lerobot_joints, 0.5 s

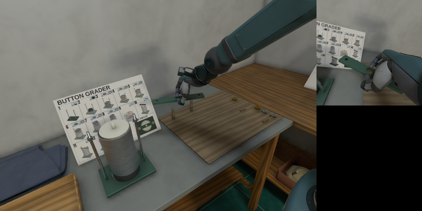R joints 12 1 127 7 37, 555 -74 246, 30 31 -90, 75 -66 2, 14, tips 17 26 107, 17 66 108, 6 45 62. Torso joints 592. Base. Camera 177 376 586, 63 -58 -51, -72 -68 -11
{"j1.pos": 12.2, "j2.pos": 1.2, "j3.pos": 126.8, "j4.pos": 7.1, "j5.pos": 37.3, "grip.pos": 15, "thumb_x.pos": 17.3, "thumb_y.pos": 26.2, "thumb_z.pos": 106.6, "index_x.pos": 17.3, "index_y.pos": 66.3, "index_z.pos": 108.0, "middle_x.pos": 6.3, "middle_y.pos": 44.7, "middle_z.pos": 62.5, "t1.pos": 591.8, "forward.pos": 0.0, "left.pos": 0.0, "turn_left.pos": 0.0}

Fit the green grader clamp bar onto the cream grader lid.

{"j1.pos": -1.5, "j2.pos": 4.5, "j3.pos": 116.3, "j4.pos": 14.1, "j5.pos": 37.2, "grip.pos": 0, "thumb_x.pos": 17.3, "thumb_y.pos": 32.1, "thumb_z.pos": 103.7, "index_x.pos": 18.5, "index_y.pos": 58.4, "index_z.pos": 105.0, "middle_x.pos": 6.3, "middle_y.pos": 44.6, "middle_z.pos": 62.4, "t1.pos": 591.8, "forward.pos": 0.0, "left.pos": 0.0, "turn_left.pos": 0.0}
